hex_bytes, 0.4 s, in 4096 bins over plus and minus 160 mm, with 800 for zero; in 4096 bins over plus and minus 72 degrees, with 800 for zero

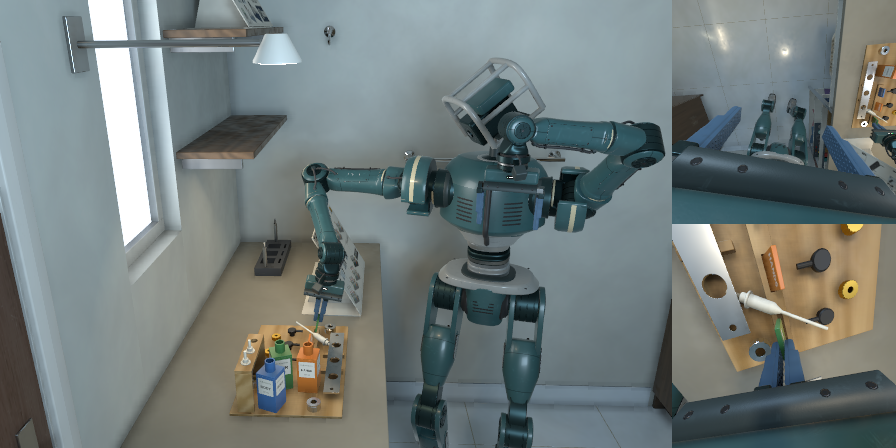R -61 818 1478, -19 98 2, -98 -19 5, 5. L 378 422 1190, 0 100 0, -94 0 35, 110. Base. Camera 1683, 0 34 94, 100 1 0

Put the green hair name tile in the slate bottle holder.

76D9133438117FE7FFFED800800800800800800000800800800
